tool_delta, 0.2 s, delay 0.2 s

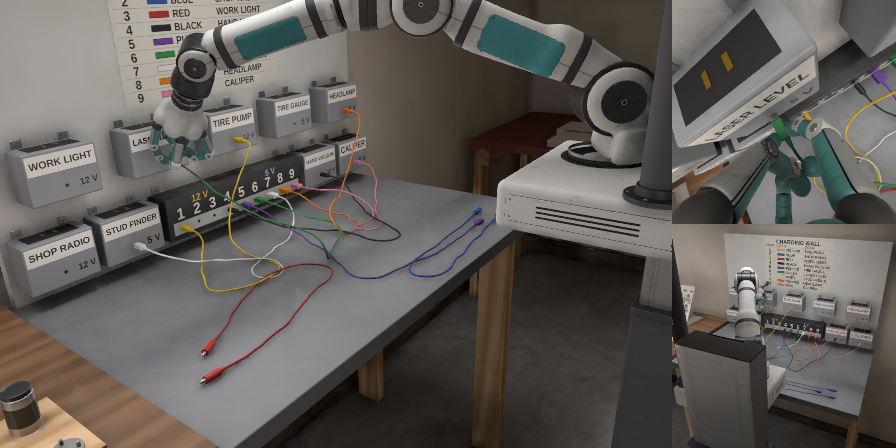R -363 283 1168, -43 81 38, 65 58 -49, 39, tips 0 28 100, 13 -2 146, 16 22 109, -16 22 108, -12 -1 146. Base. Camera 526, -2 36 93, 100 5 0

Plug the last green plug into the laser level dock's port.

R500496504500500500501t500500501i487502493m500500500r500500500l513501493 B500500500
